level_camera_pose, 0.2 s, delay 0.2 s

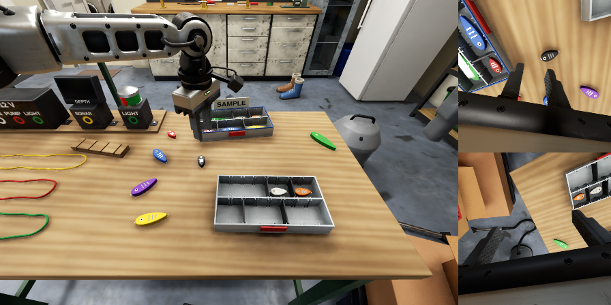R 308 138 168, 0 100 0, -98 0 18, 110. L -67 294 380, 0 100 0, -48 0 -88, 34. Base. Head 6 45. Camera 1226, 0 70 71, 100 0 0
R577534292500600500402500518110 L483574345500600500452500412034 B500500500 E500500

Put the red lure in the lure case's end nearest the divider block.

L463574360500600500434499425034 E499500
